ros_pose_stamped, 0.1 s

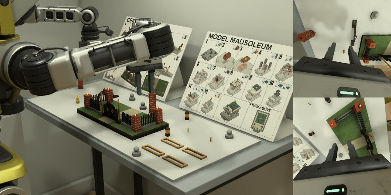R 460 -110 123, -1 -1 -100, -96 28 0, 32. L 473 228 124, 0 0 -100, -23 -97 0, 40. Base. Camera -445 -1271 618, 58 74 -33, 78 -63 -3
right_pose: {position: {x: 0.4598, y: -0.1097, z: 0.1228}, orientation: {x: 0.599, y: -0.801, z: 0.002, w: 0.006}}
right_gripper: {position: 0.0318}
left_pose: {position: {x: 0.4725, y: 0.2282, z: 0.1237}, orientation: {x: -0.993, y: 0.115, z: 0.000, w: 0.000}}
left_gripper: {position: 0.0398}
base: {forward: 0.0000, left: 0.0000, turn_left: 0.000}

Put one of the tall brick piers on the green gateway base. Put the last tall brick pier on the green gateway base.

right_pose: {position: {x: 0.5000, y: -0.0825, z: 0.1208}, orientation: {x: 0.542, y: -0.840, z: 0.000, w: 0.001}}
left_pose: {position: {x: 0.4793, y: 0.2850, z: 0.1242}, orientation: {x: -0.984, y: 0.180, z: 0.000, w: 0.000}}
base: {forward: -0.0001, left: 0.0000, turn_left: 0.000}
